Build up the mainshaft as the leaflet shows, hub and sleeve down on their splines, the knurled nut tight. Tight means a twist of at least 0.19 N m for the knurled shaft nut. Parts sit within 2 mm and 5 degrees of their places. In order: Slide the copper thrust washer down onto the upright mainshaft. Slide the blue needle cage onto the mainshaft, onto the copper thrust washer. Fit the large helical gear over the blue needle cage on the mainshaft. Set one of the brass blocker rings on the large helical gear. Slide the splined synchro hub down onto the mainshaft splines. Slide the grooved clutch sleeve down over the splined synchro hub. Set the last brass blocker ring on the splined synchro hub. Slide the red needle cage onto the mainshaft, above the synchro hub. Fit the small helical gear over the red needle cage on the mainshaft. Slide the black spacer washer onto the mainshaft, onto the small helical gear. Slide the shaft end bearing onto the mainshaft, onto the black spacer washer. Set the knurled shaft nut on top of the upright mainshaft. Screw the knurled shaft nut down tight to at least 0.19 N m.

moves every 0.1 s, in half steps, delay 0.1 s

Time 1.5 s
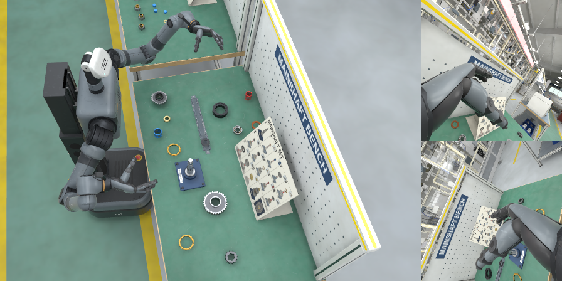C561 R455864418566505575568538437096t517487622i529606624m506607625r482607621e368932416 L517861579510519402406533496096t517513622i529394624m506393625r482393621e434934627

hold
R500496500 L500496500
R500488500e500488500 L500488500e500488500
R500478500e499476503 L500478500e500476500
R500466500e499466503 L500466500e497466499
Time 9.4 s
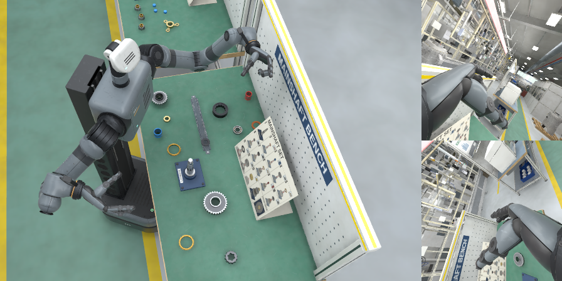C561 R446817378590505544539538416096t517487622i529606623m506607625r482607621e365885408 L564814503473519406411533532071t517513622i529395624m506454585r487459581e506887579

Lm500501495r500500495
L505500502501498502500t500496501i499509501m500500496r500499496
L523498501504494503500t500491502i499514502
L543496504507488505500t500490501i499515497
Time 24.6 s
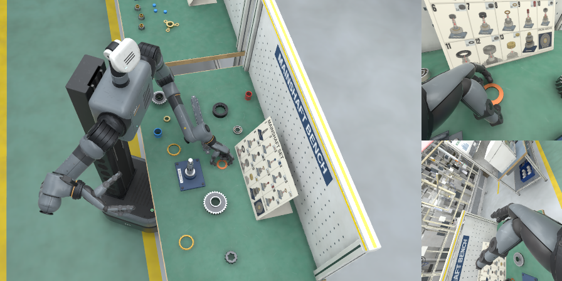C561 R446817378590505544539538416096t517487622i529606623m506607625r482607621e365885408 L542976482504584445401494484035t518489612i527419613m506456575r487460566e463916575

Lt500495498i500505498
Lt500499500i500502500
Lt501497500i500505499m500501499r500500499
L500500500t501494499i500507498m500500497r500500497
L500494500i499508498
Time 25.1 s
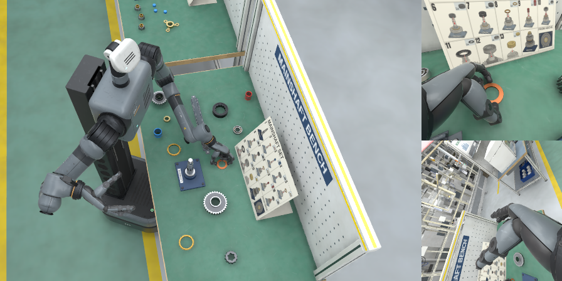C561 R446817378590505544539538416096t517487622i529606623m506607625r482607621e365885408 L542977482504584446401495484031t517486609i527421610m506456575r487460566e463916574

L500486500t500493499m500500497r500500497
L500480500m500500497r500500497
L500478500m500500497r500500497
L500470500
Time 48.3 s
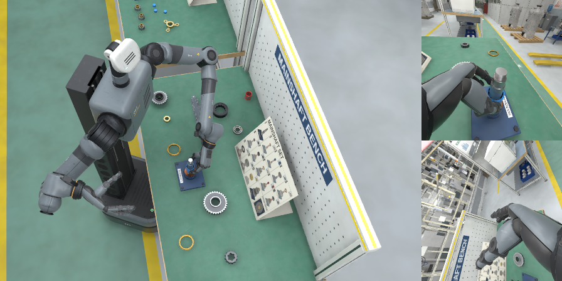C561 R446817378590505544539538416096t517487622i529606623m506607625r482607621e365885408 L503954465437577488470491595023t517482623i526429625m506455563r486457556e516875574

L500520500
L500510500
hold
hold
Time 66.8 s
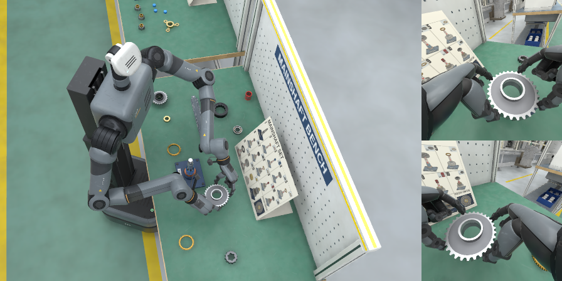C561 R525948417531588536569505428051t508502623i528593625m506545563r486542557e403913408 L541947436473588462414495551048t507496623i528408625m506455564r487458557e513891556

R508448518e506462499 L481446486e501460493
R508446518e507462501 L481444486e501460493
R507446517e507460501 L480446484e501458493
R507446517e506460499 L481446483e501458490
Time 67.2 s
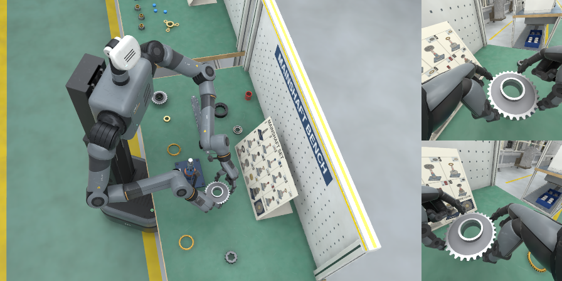C561 R525940417531588536569505428051t508502623i528593625m506545563r486542557e403904408 L541939437473588462414495551048t507496623i528408625m506455564r487458557e513883556

R507448517e506460499 L481446483e502458492
R507448517e506462499 L480446484e501460493
R507448517e507462501 L480446484e501460493
R508452518e507462501 L481452486e500462491
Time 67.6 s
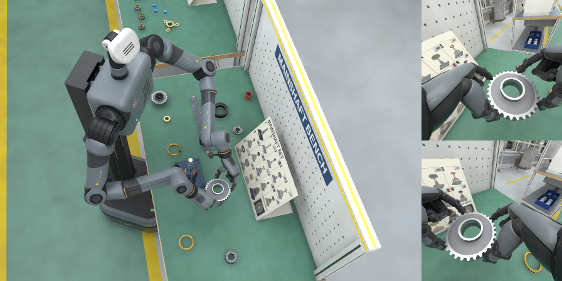C561 R525931417531588536569505428051t508502623i528593625m506545563r486542557e403895408 L541930436473588462414495551048t507496623i528408625m506455564r487458557e513874556

R508462518e505464502 L481462486e497466490
R507476517 L480474484
hold
hold
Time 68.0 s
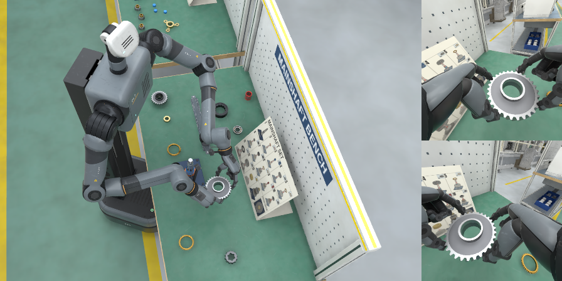C561 R525925417531588536570505428051t508502623i528593625m506545563r486542557e403888409 L541924437473588462414495551048t507496623i528408625m506455564r487458557e512867555

hold
hold
R499484528501490497500 L469482497496500502500
R489484538501484497500 L454482512496492502500
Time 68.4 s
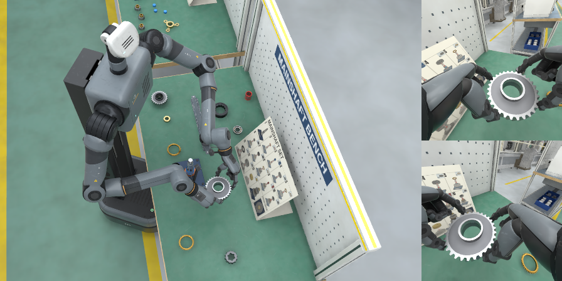C561 R525925417531588536569505428051t508502623i528593625m506545563r486542557e403888409 L541925436473588462414495551048t507496623i528408625m506455564r487458557e512867555

R479484548504474498500 L438484525495484503500
R473482556504466498500 L428484535495476503500
R473484558504462498500 L426484536496470505500
R475486555504460500500 L429484532496468505500e455534527
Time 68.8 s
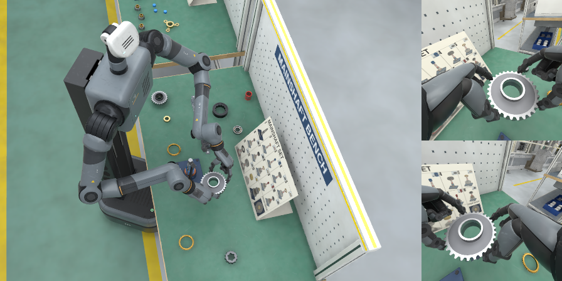C561 R520925423524589540579506440050t508502623i528593625m506545563r486542557e399885405 L533924444478588459407494537048t507496623i528408625m506455564r487458557e505874564

R479486553505458502500 L433486528497468504500e458530519
R481486554505456502500 L437486526497468504500e457534512
R480488554504458500500 L438484525496466505500e454534507
R479488557504458500500 L438482525496466502500e455532502
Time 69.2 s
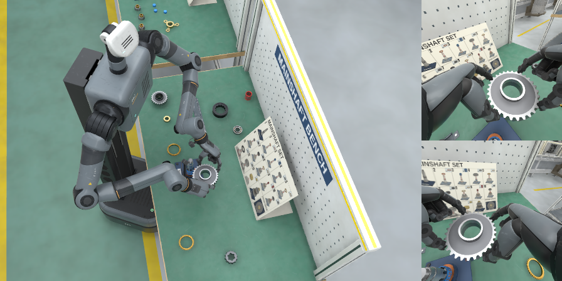C561 R514924431509589545593509464050t508502623i528593625m506545563r486542557e398877396 L521924454488588454401492510048t506496623i528408625m506455564r487458557e495881570

R478488560505456502500 L438482525496468502500
R475490562505456502500 L440486524497466504500
R474488565505458502500 L443486525496466502500
R470490566506458503500 L441486526496468502500e452524492
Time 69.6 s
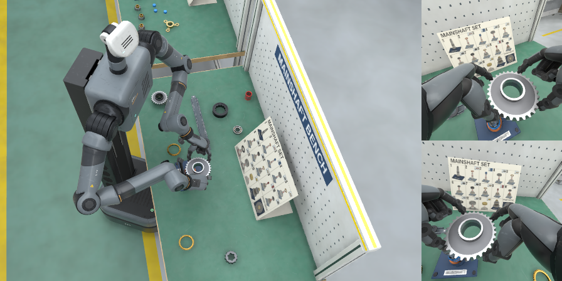C561 R509924439494589546599511492050t508502623i528593625m506545563r486542557e402870388 L509924463499588453402490482048t506496623i528408625m506455564r487458557e484888571

R465490569506462503500 L444486526496470502500e458520494
R462490569504466503500 L447484524496474502500e459518495
R467490561504474503500 L459486518496482500500e469512497
R474492548505482502500 L474488507496490500500e483506498
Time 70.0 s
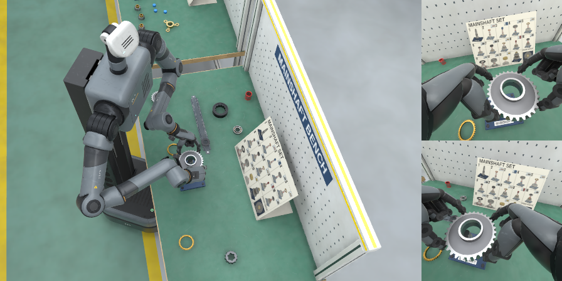C561 R503924448481588544598513516050t508502623i528593625m506545563r486542557e407867385 L497923472509589455410488458048t506496623i528408625m506455564r487458557e473893572

R483494535 L489490497
hold
R491492521
L504488486
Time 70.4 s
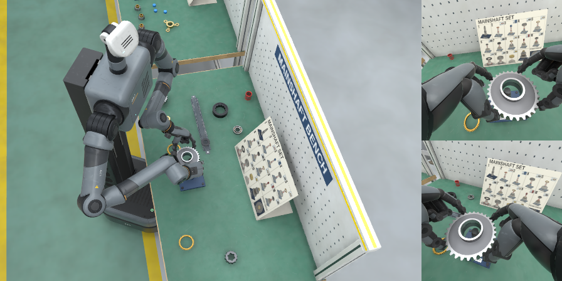C561 R500924452478588543597513522050t508502623i528593625m506545563r486542557e408867385 L493923475511589455413487453048t506496623i528408625m506455564r487458557e469894572

hold
hold
hold
hold
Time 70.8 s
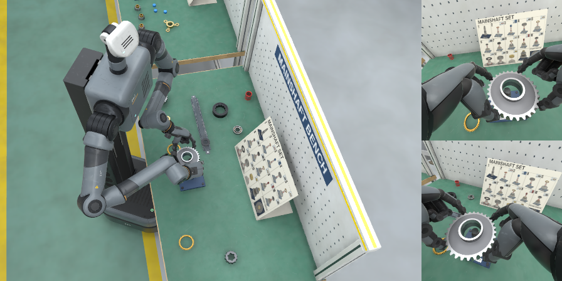C561 R500924452478588543597513522050t508502623i528593625m506545563r486542557e408866385 L493923475511589455413487453048t506496623i528408625m506455564r487458557e469894572

R502496529505494502500 L516490491
R512500534506494503500 L526494497496502500500
R510510535 L524504498
R504520532 L518516495
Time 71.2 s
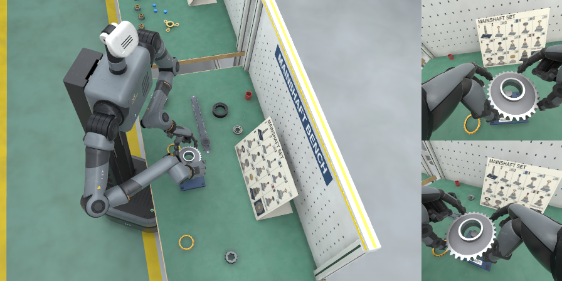C561 R503925453477587543596514523050t508502623i528593625m506545563r486542557e410868386 L496924476511589456413487452048t506496623i528408625m506455564r487458557e470893574

R497532527 L510526490497504499500
R490538524 L506532485
R489546522 L503540485e506498499
R489548522 L503544485e508498498
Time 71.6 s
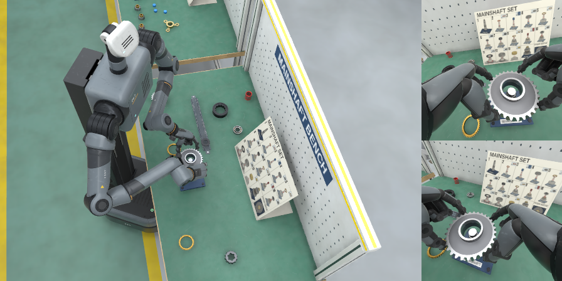C561 R504934454477587544596515523050t508502623i528593625m506545563r486542557e412872388 L497933477510589456413487453048t506496623i528408625m506455564r487458557e469893575

R490542524 L504536486
R491532525 L504526486
R490520524 L504514486
R489512522 L503506485
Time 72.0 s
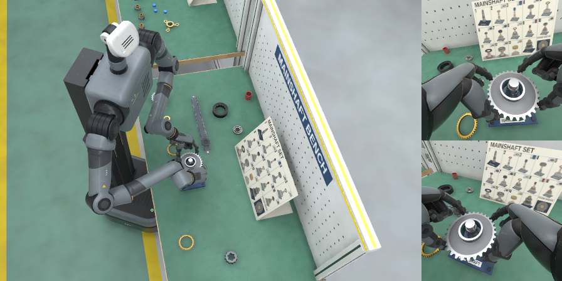C561 R504943454477587544596515523050t508502623i528593625m506545563r486542557e413875391 L497943477510589457413487453048t506496623i528408625m506455564r487458557e469893576

L505498484
R491498521
hold
hold
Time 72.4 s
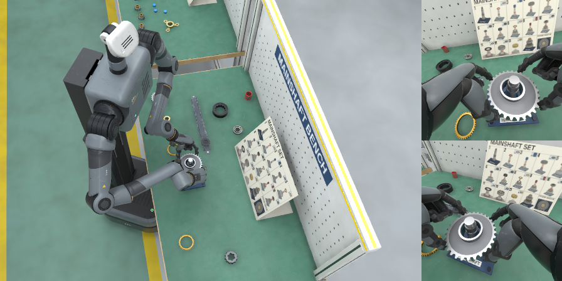C561 R504945454477587544596514523050t508502623i528593625m506545563r486542557e413876392 L497945477510589456413487453048t506496623i528408625m506455564r487458557e469893575

hold
R491504521507496501500 L505494484497502499500
R493516520510496501500 L506504481500502500500
R493522520 L507512483
R492522523 L507514483
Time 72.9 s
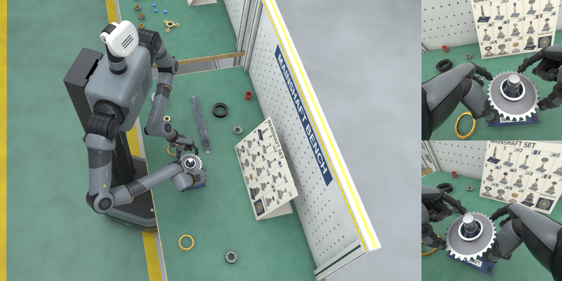C561 R504947454477586545596514523050t508502623i528593625m506545563r486542557e413877392 L497947477510590458413487452048t506496623i528408625m506455564r487458557e468893574

R490518524 L506512485e511500492
R490512524 L504508486
R490514524 L503510485
R492520523 L505514484
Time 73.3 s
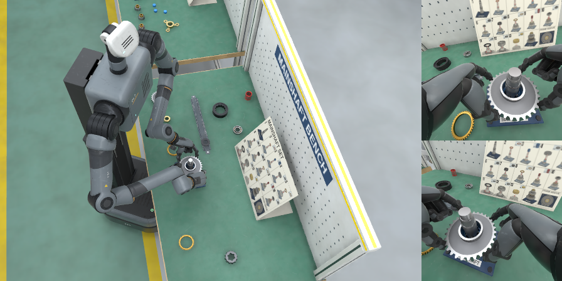C561 R504953454476586546596514523050t508502623i528593625m506545563r486542557e414878394 L497952477510590458413487452048t506496623i528408625m506455564r487458557e469894574

R492524523 L505518484
R492524523 L505518484
R492520523 L505512484
R492512523 L505506484
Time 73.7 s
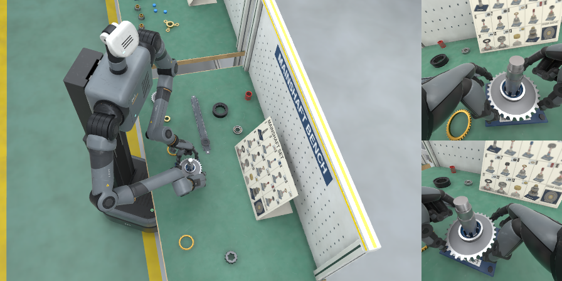C561 R504959454476586546596514523050t508502623i528593625m506545563r486542557e416880396 L497958477510590458413487452048t506496623i528408625m506455564r487458557e468894572

hold
R489500522
R492500523504496503500 L505492484
hold
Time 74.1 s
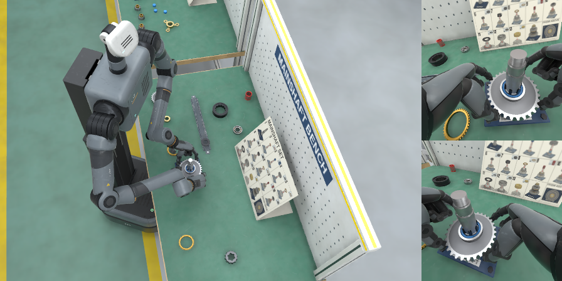C561 R504961454477586546596514523050t508502623i528593625m506545563r486542557e416881396 L497960477510590458413487452048t507496623i528408625m506455564r487458557e468894572

hold
R493498513t507514501i499484500 L501490493t508487501i499515500r500499500
R498498501t502505501i499495501 L497490504t503496501i500505501r500499500e509494513
R502496492t500499500i500501500 L495490512t499501500i500499500r500501500
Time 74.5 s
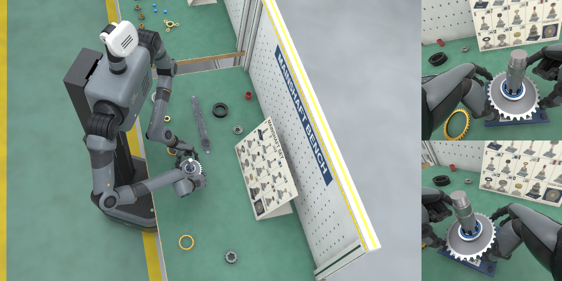C561 R504961454476585546596515524050t508502623i528593625m506545563r486542557e417880396 L497960477510590458413487452047t507496623i528408625m506455564r486458556e467894573

R507496483 L493492520t499503500i500497500r500501500
R507496476 L489496526
R510496472t503498500m500499504r500499503 L490498528t503503500m500501504r500501504
R512494468t505498500m500499507r500498506 L491494530t506503500m500501507r500501505
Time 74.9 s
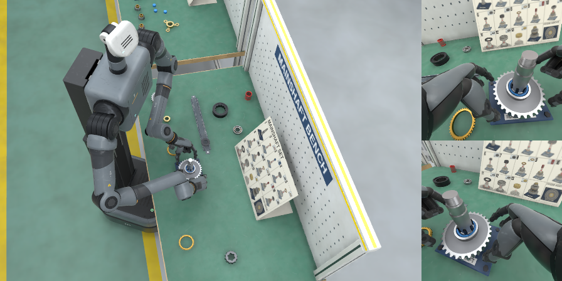C561 R505960451475585547596515525051t508502623i528594625m506545563r486542557e418879394 L495959481510589456412487453050t507497623i528407625m506455564r487458557e468893577

R512488468t506498500i500499500m500499507r500498506 L490490531t507502500m500501507r500500506
R510470469t505499500m500500506r500499505 L488472532t506501500m500500506r500500506
R509454475m500500504r500500504 L490454528t504501500i500501500m500500504r500501505e502482533
R507454483m500500503 L493454517m500500503
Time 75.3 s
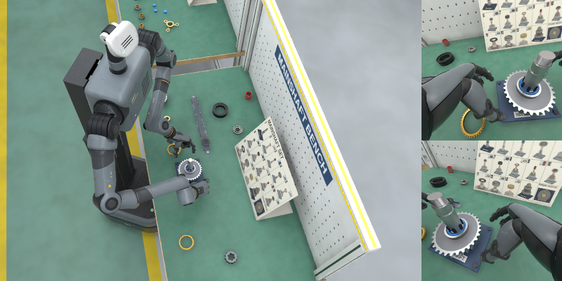C561 R508957444475585547596515525052t514500623i528593625m506543571r487540564e420876391 L493956488510589456412487454051t514500623i528406625m506457572r487459564e466890584

R503466494 L498466505
R501482497t501500500r500500501 L500482500
R500494500
hold
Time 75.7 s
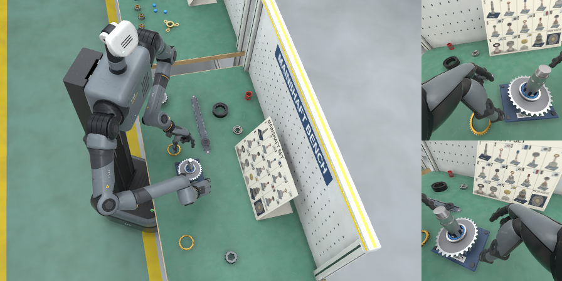C561 R509950441475585547596515525052t516500623i528593625m506543574r487540566e419872388 L492948490510589456412487454052t516500623i528407625m506457575r487460566e466888587

hold
Ri500501500
Rt500497501i500504501
Rt500492500i501508500
Rt500490499i501510499
Rt501491498
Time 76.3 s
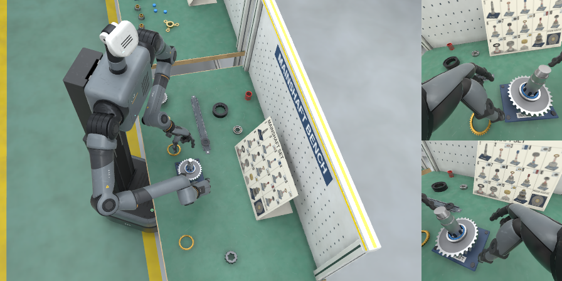C561 R509950442475585547596515525059t516496624i528598625m506543574r487540567e419872388 L492948490510589456412487454052t516500623i528407625m506457575r487460566e466888587

hold
Ri500501500
hold
hold
hold
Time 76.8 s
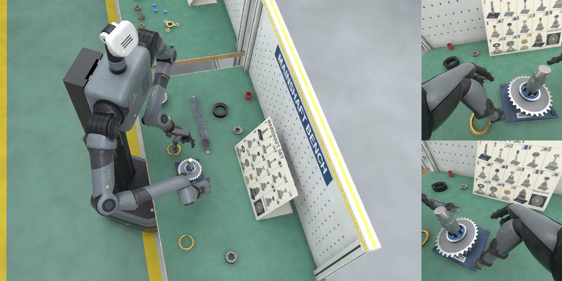C561 R509950442475585547596515525070t517487622i529604624m506543574r487540567e419872388 L492948490510589456412487454052t516500623i528407625m506457575r487460566e466888587

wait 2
R498500496t500503501i500499500
R495502482500506500500t499513502i499494501
R491506464499512498500t500517500i499489501
R483508443501520497500t500515496i499491499
R477510428501528497500t500507497
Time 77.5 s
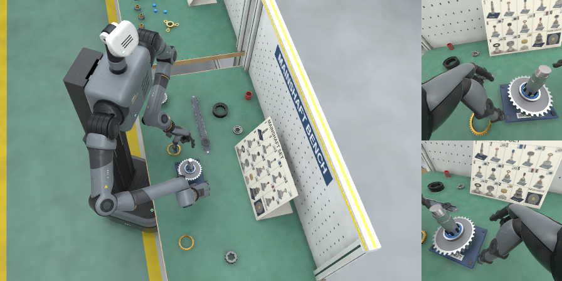C561 R508950438477585547597514521054t517499623i528595627m506543574r487540567e416871387 L492948490510589456412487454052t516500623i528407625m506457575r487460566e466888587

R477512428501532497500t500503496i500495493
R479512432501534497500t500509498i500494501r500500499
R481510435499534498500t500500499i500500499r500500501
R481510440499534498500t500503500i500496499r500500499
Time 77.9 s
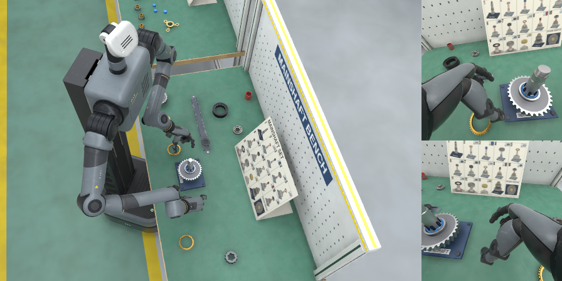C561 R504952422491585552599512498040t517508619i527586623m506543574r487540567e406868386 L492948490510589456412487454052t516500623i528407625m506457575r487460566e466888587

R481510444501534497500t500509500i499488497m500500498r500500497
R481510444500534496500t500497499i500501497m500500501r500500501
R482510446498534496500t500499500i500501500m500500501r500500501
R482510446499534498500t500504499i500497500m500500498r500500498
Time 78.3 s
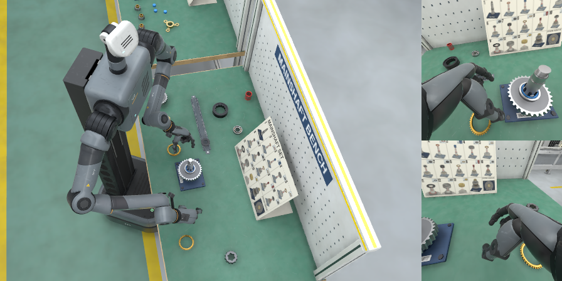C561 R501954409506585552596510472031t517514619i527579621m506543574r487540565e396869390 L492948490510589456412487454052t516500623i528407625m506457575r487460566e466888587

R482510446499534498500t500496500i500503499m500501500r500500501
R482510446500534496500m500500501r500500501
R481512444500534496500m500500502
R482510442499534498500
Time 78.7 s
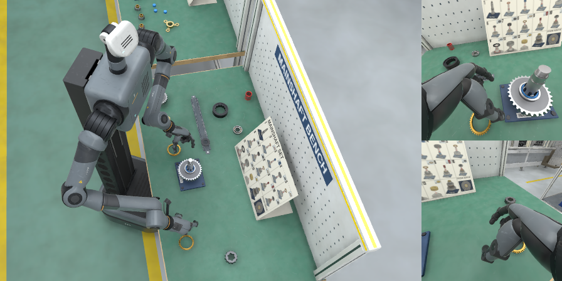C561 R497956397521585549585508449038t517509619i527584620m506544574r487540566e387874399 L492948490510589456412487454052t516500623i528407625m506457575r487460566e466888587

R480510438499534498500
R479512436499534498500
R480514434499532498500
R480512434499530498500
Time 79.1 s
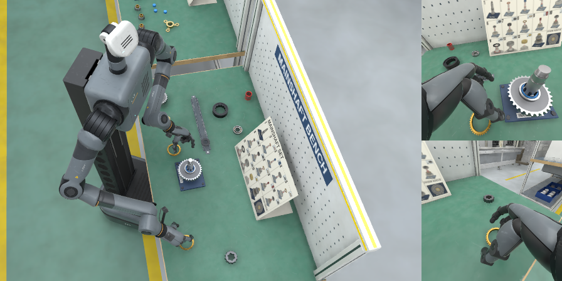C561 R493958383534584541570507429042t517507618i527586620m506544575r487540567e383880409 L492948490510589456412487454052t516500623i528407625m506457575r487460566e466888587

R484510445499522498500
R489508463499514498500
R497502481
R501500493
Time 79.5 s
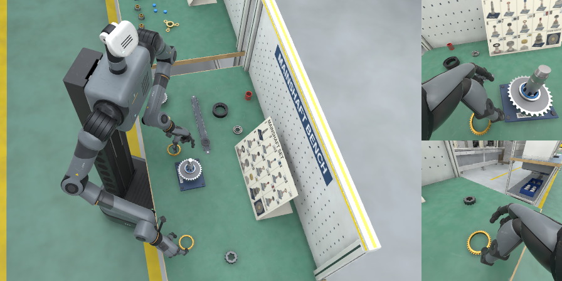C561 R490961371542584535557506418042t517507618i527586620m506544575r487540567e384884414 L492948490510589456412487454052t516500623i528407625m506457575r487460566e466888587

hold
hold
hold
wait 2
R512506514
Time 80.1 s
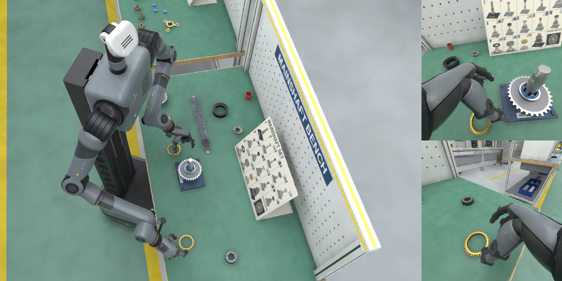C561 R490961370542584534556505417042t517507618i527586620m506544575r487540567e384884414 L492948490510589456412487454052t516500623i528407625m506457575r487460566e466888587

R526516527
R531532531
R526546527
R516546516
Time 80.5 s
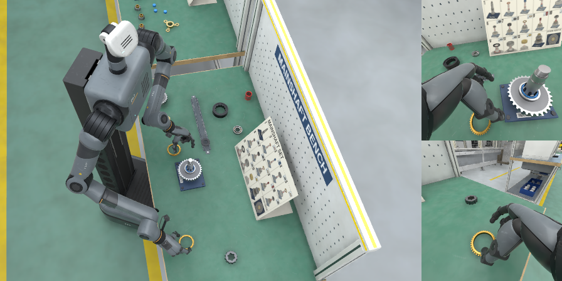C561 R494965374542584534556505418042t517507618i527586620m506544575r487540567e388888417 L492948490510589456412487454052t516500623i528407625m506457575r487460566e466888587

R506538506
R498528501
R498520501
R500510500
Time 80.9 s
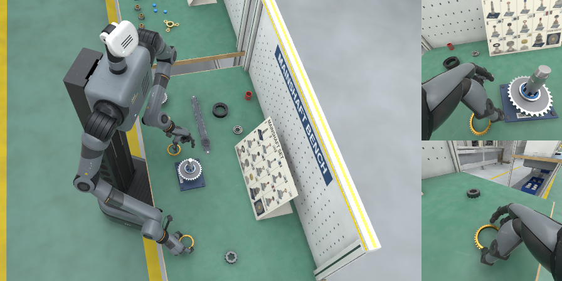C561 R496973376542584534556505418042t517507618i527586620m506544575r487540567e394891420 L492948490510589456412487454052t516500623i528407625m506457575r487460566e466888587

hold
hold
hold
Ri500497497
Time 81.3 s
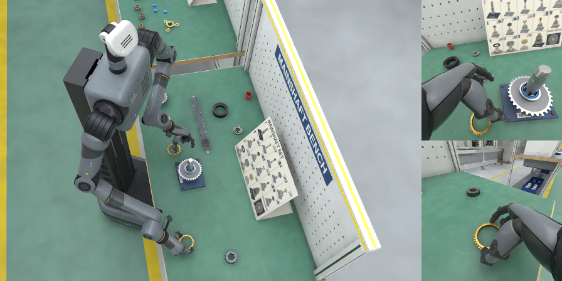C561 R496974376542584534556505418042t518506618i527586620m506544575r487540567e394891419 L492948490510589456412487454052t516500623i528407625m506457575r487460566e466888587

Rt500507500i500494500m500500499r500500499
Rm500500498r500500498
Rt500506499i500496500m500500497
Rt499505499m500500497r500500498
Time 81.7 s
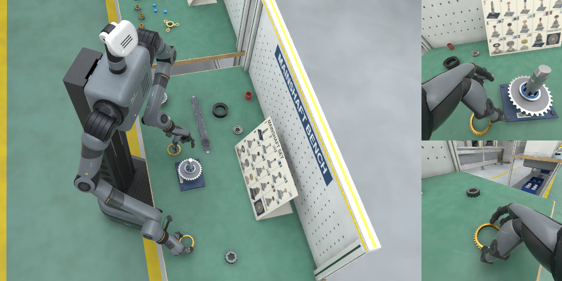C561 R496974376543584534556505417038t518509619i527583620m506544574r487540565e394891419 L492948490510589456412487454052t516500623i528407625m506457575r487460566e466888587

Rt499506499i500495499r500500498
Rt499506499i500493499m500500498r500501498
hold
R500504500t499508499i499491499m500500498r500501498
R500502500
R498500501t499510499i499490499m500500498
hold
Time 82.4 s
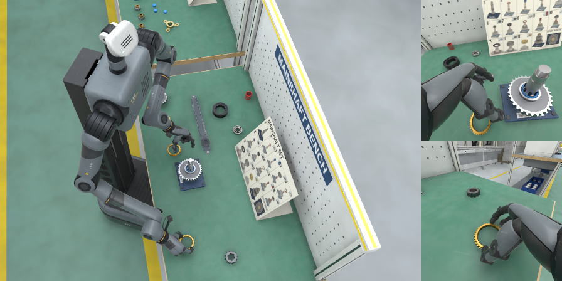C561 R496974376542584534556505417038t518509618i527583619m506544569r487542561e394891419 L492948490510589456412487454052t516500623i528407625m506457575r487460566e466888587

R498498501t500512499i499488498r500500499
hold
R499498498t502514499i499486498m500500499r500500498
hold
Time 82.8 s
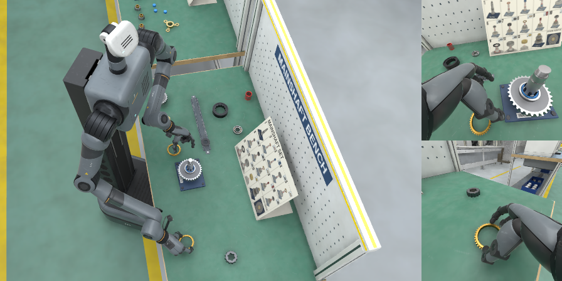C561 R496973376542584534556505417037t516510618i527583619m506544568r487542560e394891420 L492948490510589456412487454052t516500623i528407625m506457575r487460566e466888587

Rt503515498i499484497m500501498
Rt503517498i499483497
R501498502
R501496502t503519497i499482496m500500499r500501499
R500492500
